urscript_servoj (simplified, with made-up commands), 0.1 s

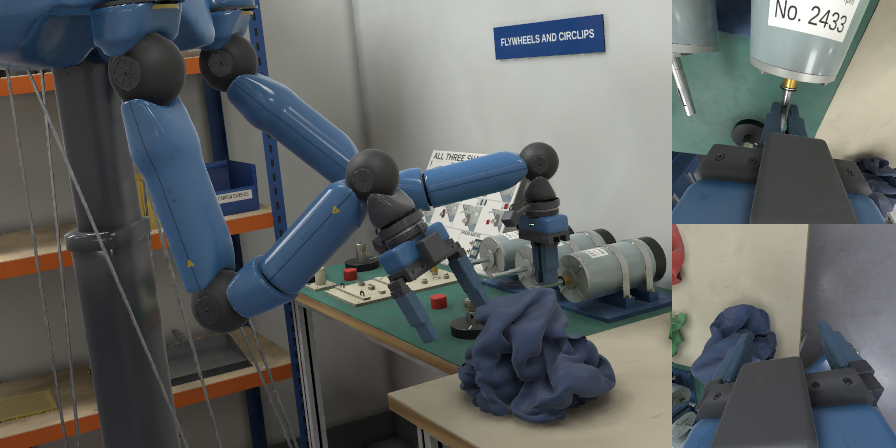R joints 12 6 125 0 -105 33, 506 -306 190, 43 -9 -90, -65 -72 -24, 94. L joints 1 38 61 0 -99 34, 653 229 96, 0 0 -100, 58 -82 0, 12. Torso joints 683. Camera 595 -1547 562, -19 97 -18, 98 17 -11
right: servoj([0.2086, 0.1006, 2.1846, -0.0010, -1.8298, 0.5731])
right: rq_move(0)
left: servoj([0.0226, 0.6671, 1.0636, 0.0001, -1.7285, 0.5945])
left: rq_move(223)
set_torso([0.683])

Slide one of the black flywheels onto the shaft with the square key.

left: servoj([0.0239, 0.6604, 1.0892, 0.0035, -1.7381, 0.5894])
left: rq_move(207)
